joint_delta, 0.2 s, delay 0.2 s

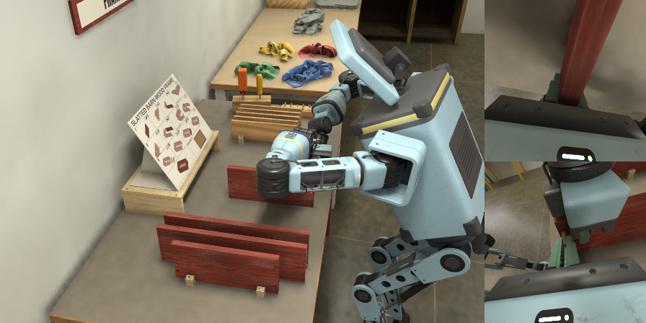R joints 113 26 -101 117 107 -24 -34, 346 107 112, -24 83 -50, 96 28 0, 6. L joints 123 43 -100 132 -93 83 105, 372 153 78, 0 -1 -100, 29 -96 1, 19. Torso joints 366. Base. Camera -166 1460 1117, 43 -72 -55, -87 -49 -3

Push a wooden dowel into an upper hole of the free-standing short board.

R503491495497498507505494 L500498499499499501501481 B500500500
